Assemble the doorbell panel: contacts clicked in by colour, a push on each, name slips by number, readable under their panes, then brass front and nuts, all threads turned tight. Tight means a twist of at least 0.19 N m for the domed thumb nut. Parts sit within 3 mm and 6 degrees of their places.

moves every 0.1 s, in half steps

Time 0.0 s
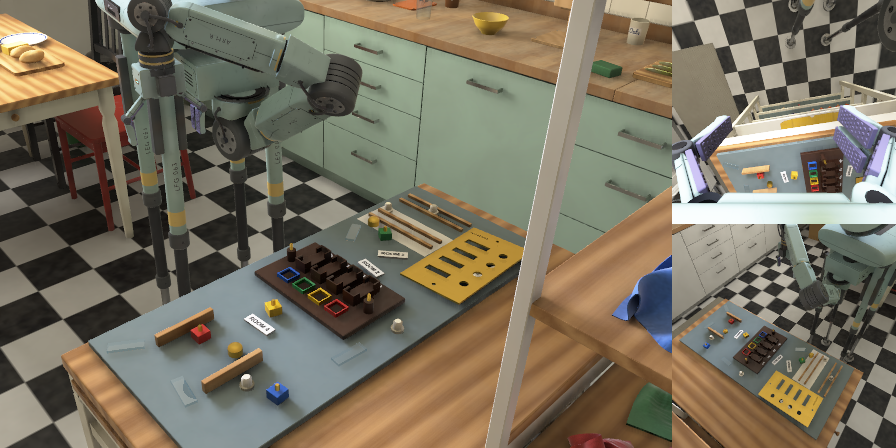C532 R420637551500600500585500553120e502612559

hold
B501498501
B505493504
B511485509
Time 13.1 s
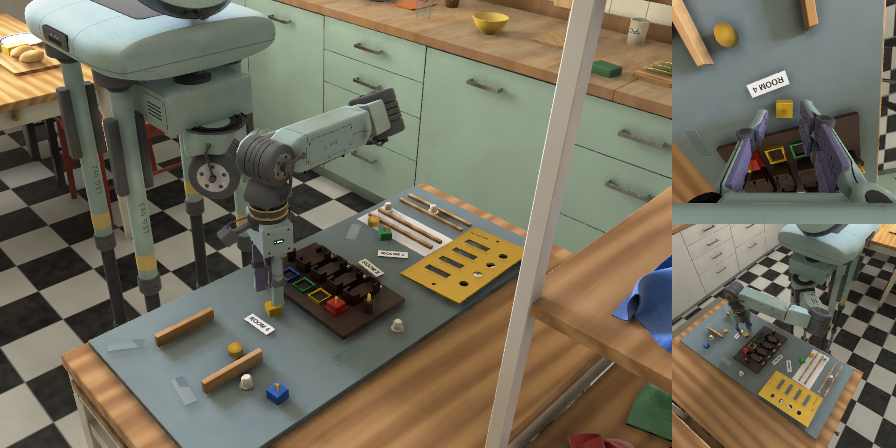C532 R476676481500600500456500590041e523627557

hold
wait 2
R500506500500500500492
R500514500
R500524500
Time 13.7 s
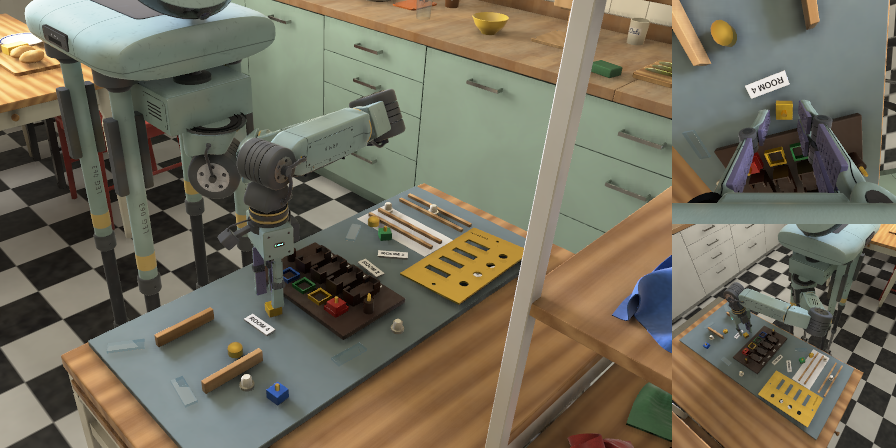C532 R476678482500600500456500590033e523628558

R500528500
R500526500
R500520502
hold
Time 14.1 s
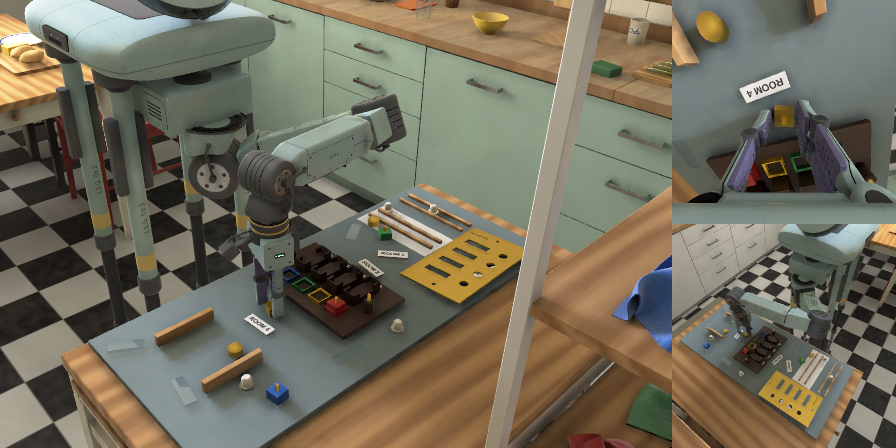C532 R476683482500600500456500590032e524630557

R500502500
hold
R500500500500500500481
hold
hold
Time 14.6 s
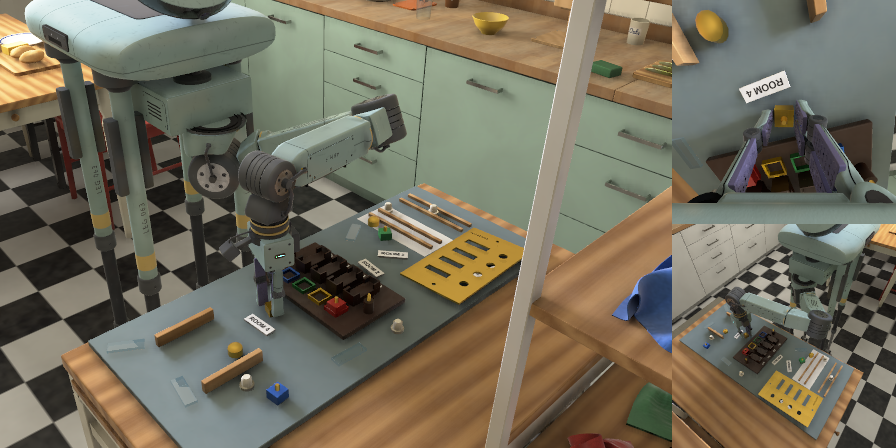C532 R476683482500600500456500590025e524630558

hold
hold
hold
hold
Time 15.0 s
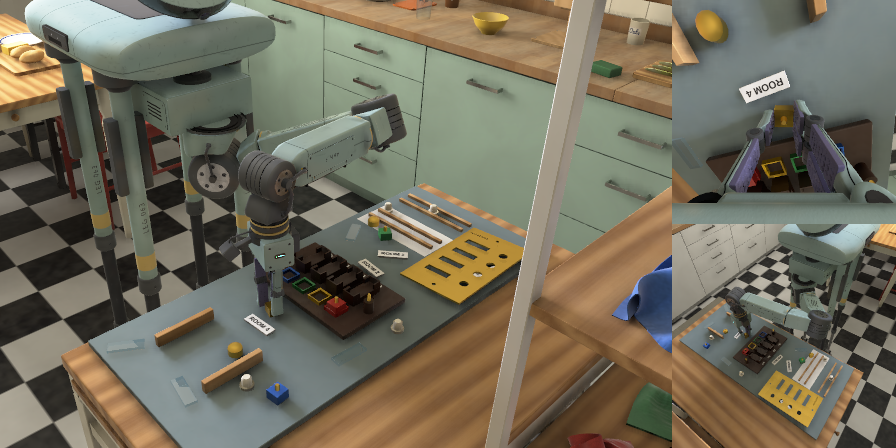C532 R476683482500600500456500590023e524630558

hold
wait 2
R500488500
R500476500
R504458501500498500500
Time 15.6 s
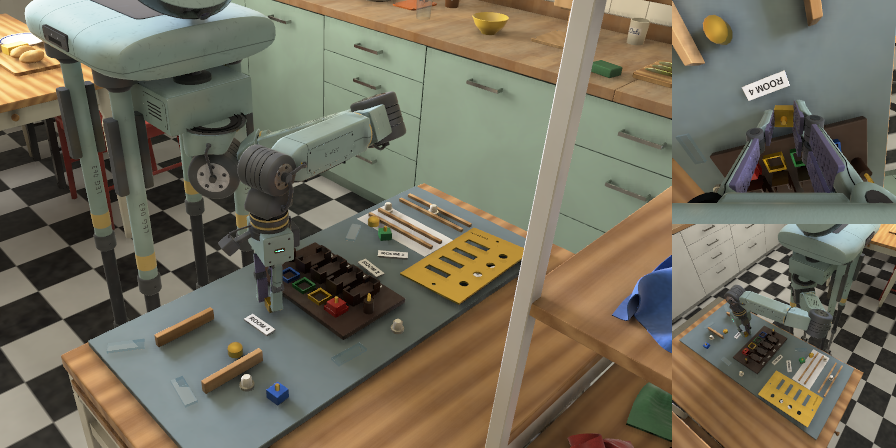C532 R476680482500600500456500590023e524629558

R513446503502494500500
R530442508500486500500
R548446514500480500500
R564468519500474500500
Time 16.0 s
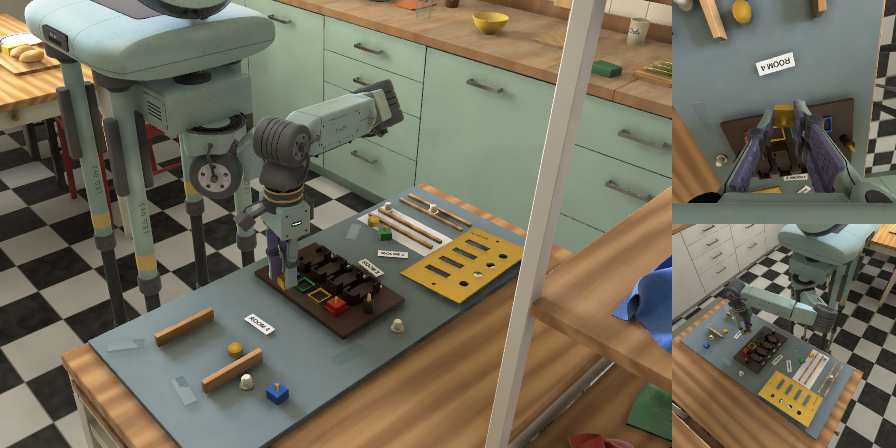C532 R483668484500600499446500584023e522625562

R568492520500472500500
R561516517502476500500
R548528514502482498500
R528532508500488498500
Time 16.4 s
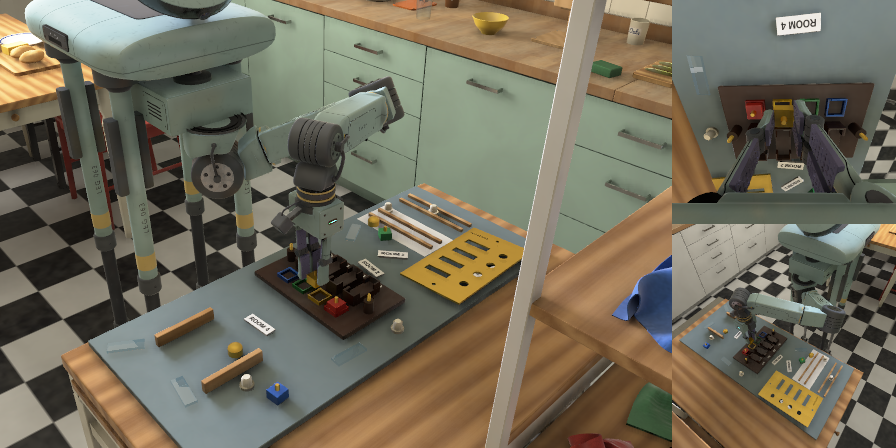C532 R495672487500600500433500574023e523626571

R511530504
R502522500
R500514500
R500506500
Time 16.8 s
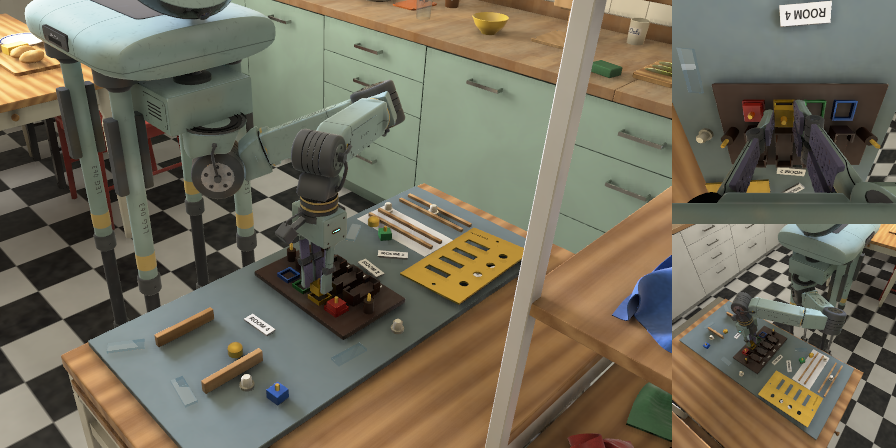C532 R496676488500600500432500574023e524629572

hold
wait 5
R500502500
R500506500
R500510500
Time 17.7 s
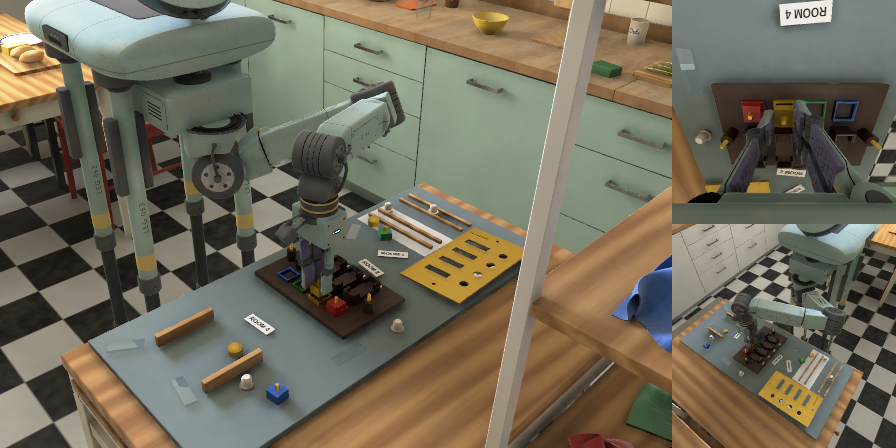C532 R496677488500600500432500574023e524629572

R500512500
R500512500
R500512500
R500510500
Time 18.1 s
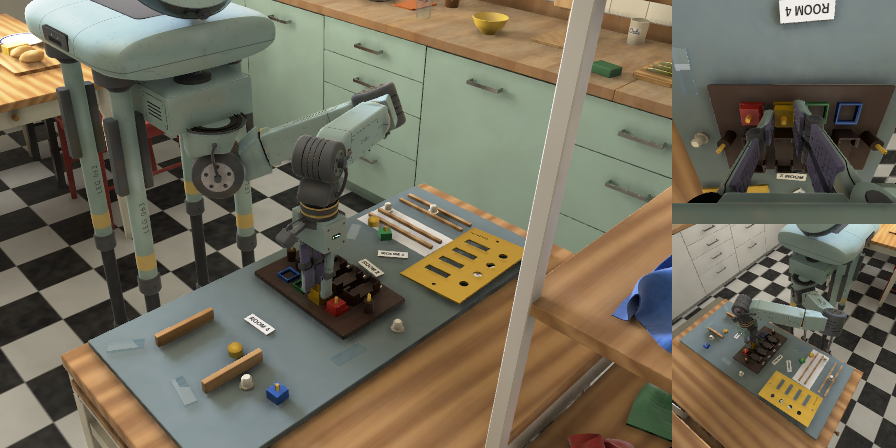C532 R496678488500600499432501574023e525630572

hold
R500510500
hold
hold
R498508500
R498506500
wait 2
R498504498
hold
